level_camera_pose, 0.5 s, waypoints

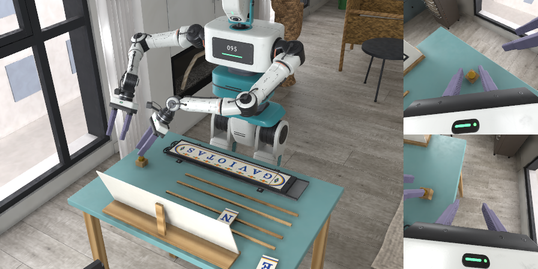R -434 1089 1783, -31 83 -46, -84 -1 54, 70. L -307 1090 1657, -62 77 -16, -25 0 97, 46. Base. Camera 1168, -2 52 85, 100 4 0
R392772696469583454416499554070 L423772664438577484475500597046 B500500500

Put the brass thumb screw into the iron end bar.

R391772696 L423781664
